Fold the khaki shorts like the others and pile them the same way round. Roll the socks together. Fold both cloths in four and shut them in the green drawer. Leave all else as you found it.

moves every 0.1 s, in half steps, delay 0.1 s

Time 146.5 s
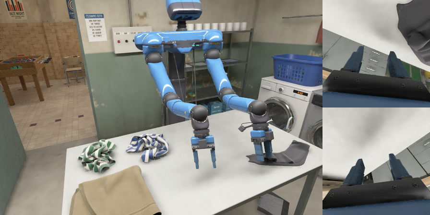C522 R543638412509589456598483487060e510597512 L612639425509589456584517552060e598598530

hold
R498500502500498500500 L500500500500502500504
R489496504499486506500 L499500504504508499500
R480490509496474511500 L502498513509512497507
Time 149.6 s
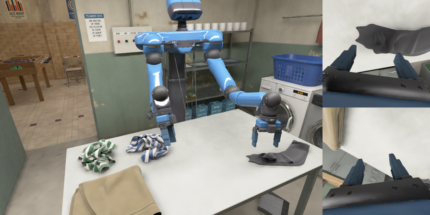C522 R506620432518589458539532586060e489614521 L622636447499599490600500494092e606595529

L500498502
hold
hold
L500522500502500498500
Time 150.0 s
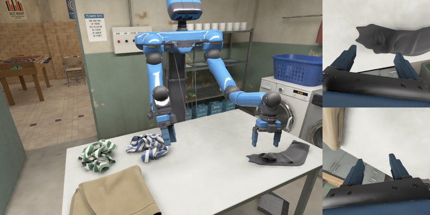C522 R506620432518589458539532586060e489614521 L622636447499599489600500494092e606595530

L502546498505498497500
L502556498
L502556498503498496500
L500548500
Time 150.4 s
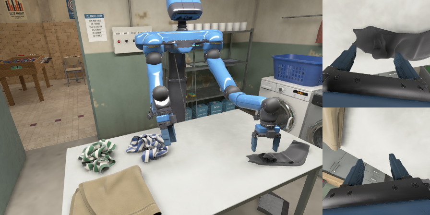C522 R506620432518589458539532586060e489614521 L622644447501600492600499495092e605595529

L500534500
L500526500
L500522500500500500500
L500518500
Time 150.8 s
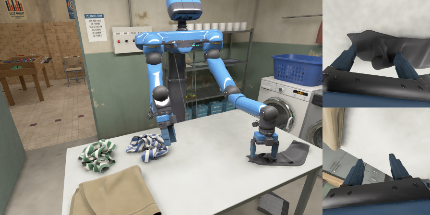C522 R506620432518589458539532586060e489614521 L623653447502600493600497496092e605595529

L500514500
hold
hold
hold
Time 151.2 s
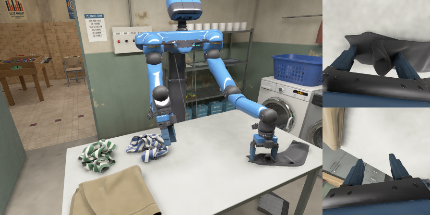C522 R506620432518589458539532586060e489614521 L623656447502600493600497496092e605595529

L500504500500500500490
hold
hold
hold
L502502500500500502490
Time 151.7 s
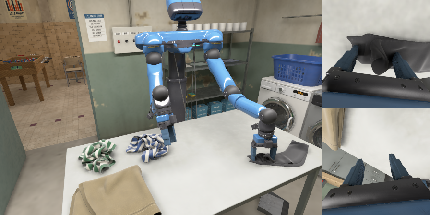C522 R506620432518589458539532586060e489614521 L622656447503600493600497496082e605595529

L504502501
L508504501502500500489
L510504502
L510502502500500500490
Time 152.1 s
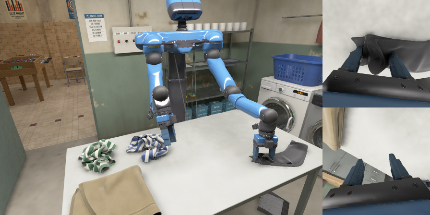C522 R506620432518589458539532586060e489614521 L624656447503600493600497496061e605594529

L510502500
L510504500500500502490
L510504502
L510504502502500500490
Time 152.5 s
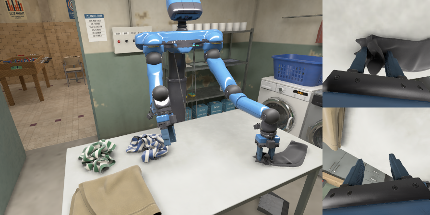C522 R506620432518589458539532586060e489614521 L626656446503600493600497496041e606594529

L512504502
R500500500 L510504502500500502489
L510504502
L510504502500500500490
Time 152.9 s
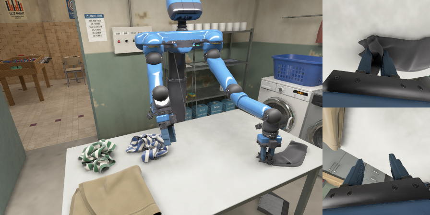C522 R506620432518589458539532586060e489614521 L628656446502600493600497496021e607592528

L510504500
L510504500502500500494
L512504500502500500494
L512504502
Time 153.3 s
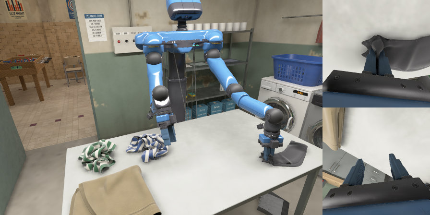C522 R506620432518589458539532586060e489614521 L630656446503600493600497496009e609591528

L510504502
L510504502
L508504501
hold
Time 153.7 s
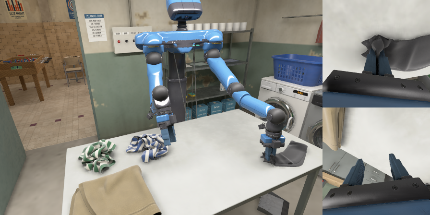C522 R506620432518589458539532586060e489614521 L631656446503600493600497496009e610589527

hold
L489498514498510502500
L476492530493520505500
L466490541493522505500
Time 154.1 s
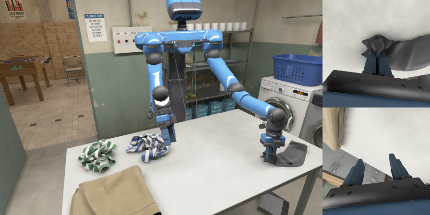C522 R506620432518589458539532586060e489614521 L631656447502600492600498493009e609593529

L461490548495524503500
L455494549495524503500
L455498547495524503500
L455500545495522503500
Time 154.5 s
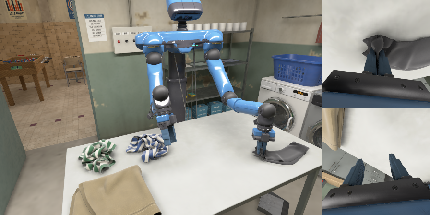C522 R506620432518589458539532586060e489614521 L623654457497599487597500476009e605610541

L453500545497522504500
L454500543498522502500
L454500541498520502500
L452500540498518502500
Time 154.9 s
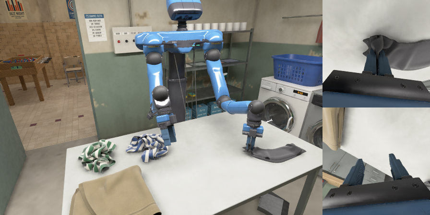C522 R506620432518589458539532586060e489614521 L613654467494599485592500460009e600619550

L452500542500516500500
L452500540500514500500
L453500538500512500500
L451500538502512500500
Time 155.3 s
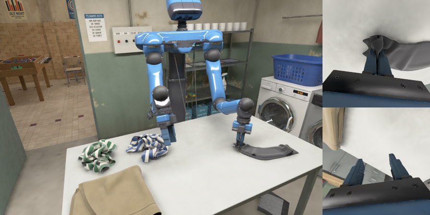C522 R506620432518589458539532586060e489614521 L602654476491598485586499449009e596625558

L449500536502514500500
L448500531
L446500527500504502500
L445500525
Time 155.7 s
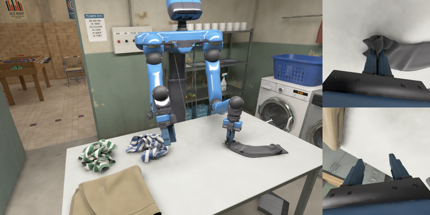C522 R506620432518589458539532586060e489614521 L591654484490599486581499442009e591629564

L441498522
L440498520
L440500516
L441500510502498500500
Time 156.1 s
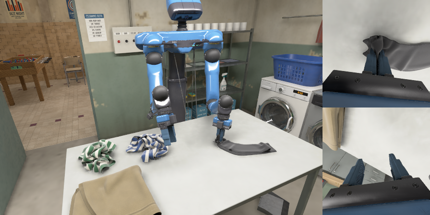C522 R506620432518589458539532586060e489614521 L578654489490598485581500441009e587631569

L440500504502494500500
L439500499500492500500
L440500497500490500500
L439498491500488500500
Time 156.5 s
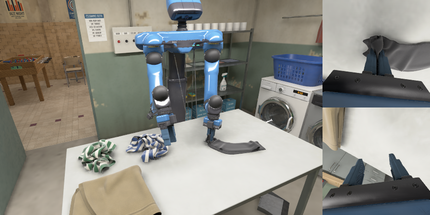C522 R506620432518589458539532586060e489614521 L564654490491599486583500445009e582631569

L439498487500488500500
L438498483502488500500
L434500480504488499500
L439500479504488499500
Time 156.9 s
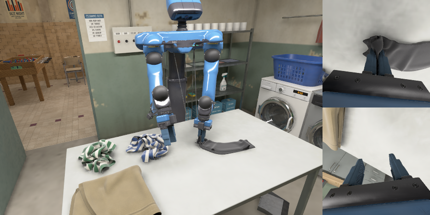C522 R506620432518589458539532586060e489614521 L551654487493599486588500453009e576629565

L450498483504486499500
L467498490504490499500
hold
hold
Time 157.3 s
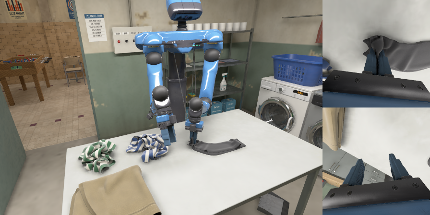C522 R506620432518589458539532586060e489614521 L539654483495599489592500462009e570624559

hold
hold
hold
hold
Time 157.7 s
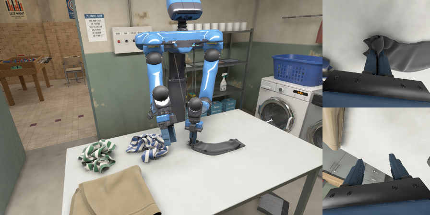C522 R506620432518589458539532586060e489614521 L539654483495599489592500462009e570624559

L502500500
hold
hold
L500498500500500502500
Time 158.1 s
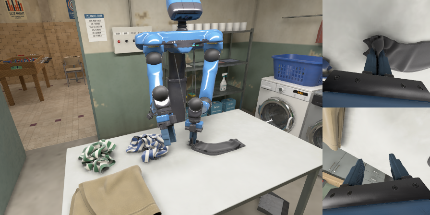C522 R506620432518589458539532586060e489614521 L540654483495599489592500462009e570624559

L500496502506500513500
L500492502512502523500
L502488498515504527500
L503484496517504531500
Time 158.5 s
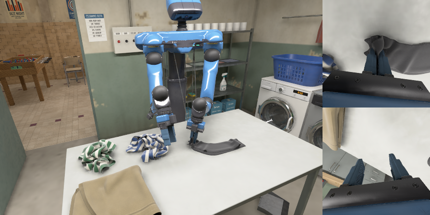C522 R506620432518589458539532586060e489614521 L540653484483599495591513461009e572624558

L504484499515504531500
L506486499515504529500
L504488499515504529500
L505490497515504531500
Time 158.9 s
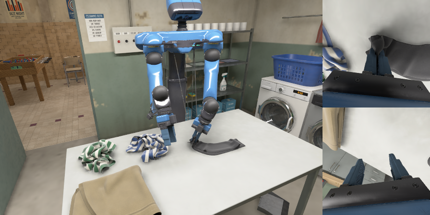C522 R506620432518589458539532586060e489614521 L541650483461592508584539461008e577622553

L507496497515502531500
L509500495515500531500
L511504496515500531500
L513506494515500531500
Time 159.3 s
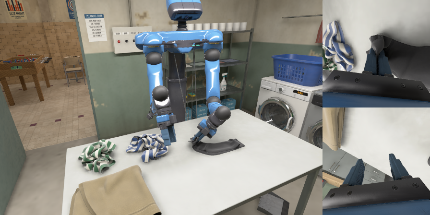C522 R506620432518589458539532586060e489614521 L542649482441579518571561466008e583620550

L513506494513500531500
L513504494513498529500
L511504496515498529500
L507504497513500529500
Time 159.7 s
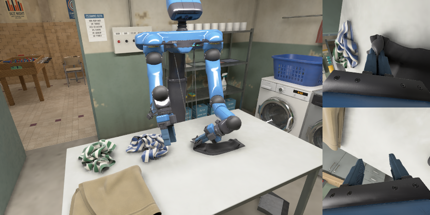C522 R506620432518589458539532586060e489614521 L545650481425560526555579474008e588617546

L504500499512500526500
L504498501509500520505
L502496498504500511500
L502494498502500502511
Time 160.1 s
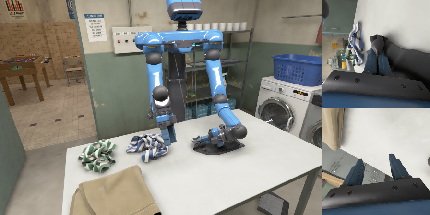C522 R506620432518589458539532586060e489614521 L546651480415544530540590481008e592613542

L504492499
L511490496496498497500
L531482487495496495500
L546476480495494493500
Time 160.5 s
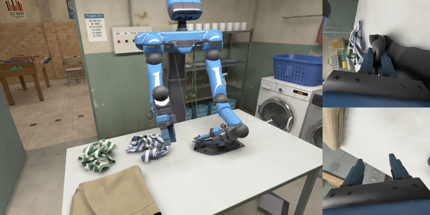C522 R506620432518589458539532586060e489614521 L548649479416545529541589480019e592613542

L540474481492494490500
L524478488488494488507
L511480494485494481500
L500482498482494476512
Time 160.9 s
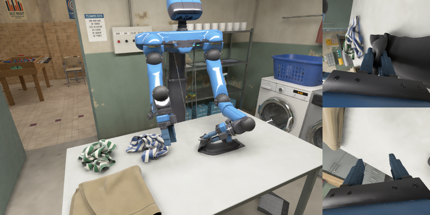C522 R506620432518589458539532586060e489614521 L556643475419554521550583476019e595613542

L495486503480492474500
L493486505480492474505
L491486505480494476500
L491488505480494476504
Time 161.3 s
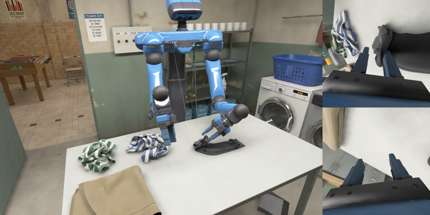C522 R506620432518589458539532586060e489614521 L555640476430572507566568468036e592619548

L491494506480494474500
L491496506480494474503
L488498508485496473500
L484500509489500470503
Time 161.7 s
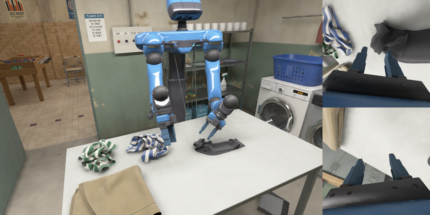C522 R506620432518589458539532586060e489614521 L553639477446584492579548462043e588623554

L480500511490502468500
L476500510490500468503
L474500512490500468500
L474500512489502470503
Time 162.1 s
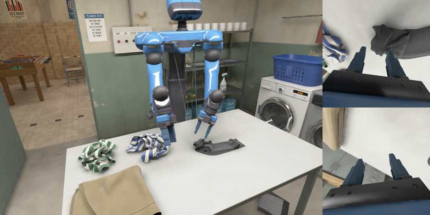C522 R506620432518589458539532586060e489614521 L548639479468593484588523459049e581624556

L476500512489502470500
L480500511490500468503
L484498507490500468500
L489498504489500472500
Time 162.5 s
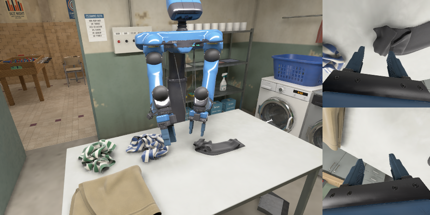C522 R506620432518589458539532586060e489614521 L543639482491597476591498458055e573624559

L495498503493500482500
hold
hold
hold
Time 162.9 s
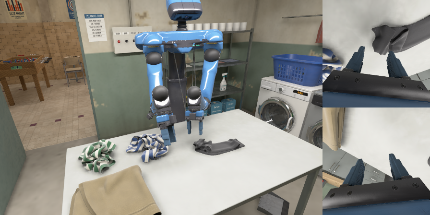C522 R506620432518589458539532586060e489614521 L542639482502596472590486458055e569625560

R500496500 L500496500
R500486500e500486500 L498486500e500486500
R500470502e500470500 L500472500e500470500
R500458502e500460500 L500460500e500460500
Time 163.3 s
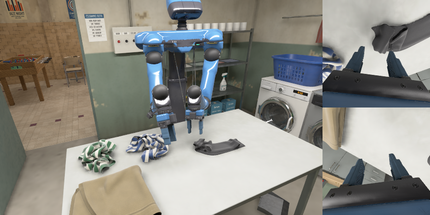C522 R506617431518589458539532586060e489613521 L542636482502596472590486458055e569623560

R500450502e501456496 L500450502e498456498
R500448500e501454496 L500448502e499456496
R500456500e500458498 L500456500e500458498
R500458500e500458498 L500458500e500460500
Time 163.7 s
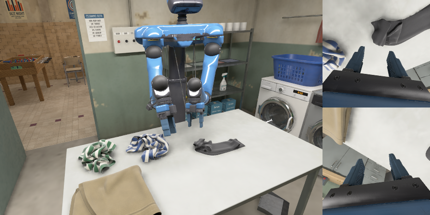C522 R506607432518589458539532586060e489603520 L542626482502596472590486458055e568614560

R500460500e500460500 L500460500e500460500
R500462500e500460500 L500462500e500460500
R500462502e500460500 L500462500e500460500
R500458502e500460500 L500460500e500460500
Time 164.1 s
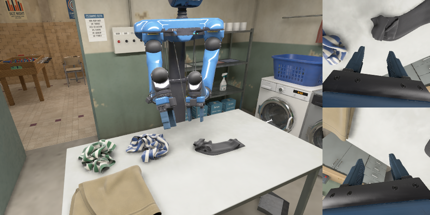C522 R506598432518589458539532586060e489594520 L542617482502596472590486458055e568605560

R500460500e500460500 L500460500e500460500
R500464500e500462502 L500464502e502462502
R500474500e499468506 L500474502e503466507
hold
